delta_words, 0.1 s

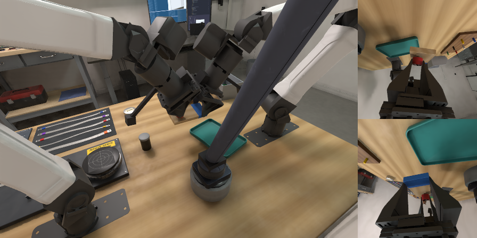R 53 289 453, -58 81 0, 40 29 -87, 54. L -18 265 401, 47 77 43, -34 -29 89, 24. Camera 385, -4 59 81, 100 6 0

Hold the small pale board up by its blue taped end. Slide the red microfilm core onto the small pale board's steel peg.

R tipaway 0 close 5 L left 1 down 5 away 1 tipaway 0 close 5
